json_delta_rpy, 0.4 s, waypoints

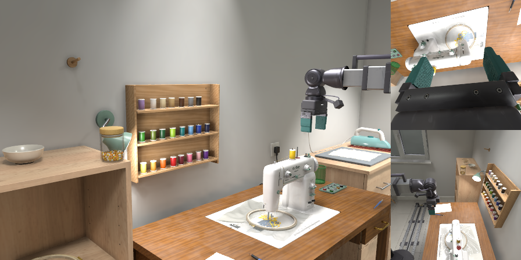R 540 56 425, 0 0 -100, 0 100 0, 94. Base. Camera -81 1211 602, 73 -66 -15, -67 -74 0

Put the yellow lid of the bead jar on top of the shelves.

{"arm": {"position": {"x": 0.0, "y": 0.0, "z": 7.0}}, "base": {"forward": 0.0, "left": 0.3, "turn_left": 0.0}}
